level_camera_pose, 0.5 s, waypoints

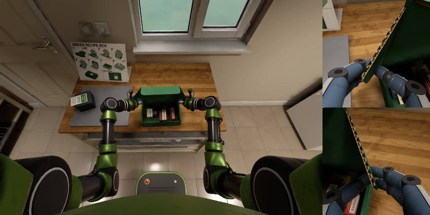R 151 765 506, -19 68 71, 96 -3 28, 0, tips 0 -13 144, 12 -1 142, -12 4 145. L -159 764 501, 17 68 72, 97 3 -26, 0, tips 0 4 143, 12 -6 146, -12 -16 145. Base. Head 0 60. Camera 1755, 0 87 50, 100 0 0
R538691377481568571596497528000t500500500i500500500m500500500 L460691375517568572597503474000t500500500i500500500m500500500 B500500500 E500500

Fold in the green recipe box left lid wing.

R531693372494558581600510500000t500519491i500482488m500486493 L468693370503558582600491503000t500480488i500520489m500518493
